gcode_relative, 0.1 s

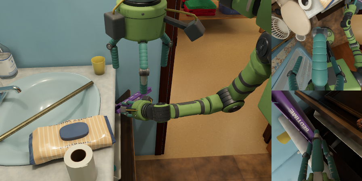R 513 -421 725, 59 -66 -47, -33 34 -88, 35. L 476 -32 1176, 0 0 -100, 0 -100 0, 102. Camera 506 348 1439, -4 -78 -62, -100 6 -1

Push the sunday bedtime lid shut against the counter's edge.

T1 G91 G1 X4.9 Y-5.2 Z0.4 A0.6 B0.4 C-0.2 S25.3
